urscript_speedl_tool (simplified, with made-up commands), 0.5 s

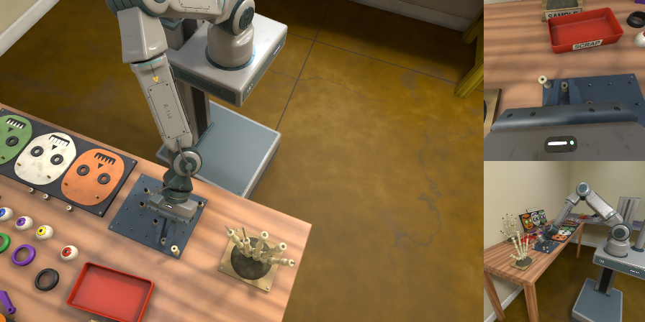R -170 841 227, -26 71 -65, -93 0 37, 15. Base. Camera 871, 3 88 48, 100 -3 0

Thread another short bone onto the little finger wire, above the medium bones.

speedl(in_tool([0.074, -0.054, -0.119, 0.10, 0.01, 0.10]), a=5)
rq_move(254)
set_base([0.000, 0.000, 0.000])
